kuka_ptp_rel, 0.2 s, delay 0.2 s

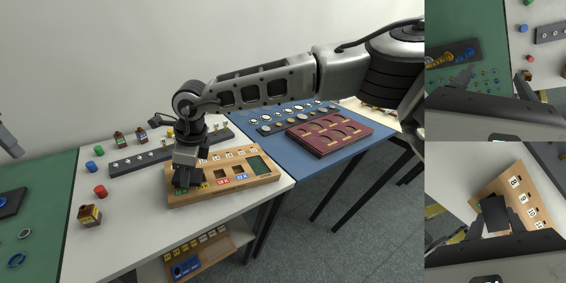R joints 105 8 -110 90 -74 65 -4, 422 50 895, 2 13 -99, 99 -15 0, 49. L joints 133 75 -122 95 -79 98 17, 402 438 1002, 0 0 -100, 0 -100 0, 85. Torso joints 356. Base. Camera 126 -3 1240, 78 -3 -63, -4 -100 0

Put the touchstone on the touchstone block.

R: PTP_REL {A1 1.81, A2 6.15, A3 -2.78, A4 3.32, A5 -2.02, A6 -1.19, A7 10.90}
R: GRIP(43.5)
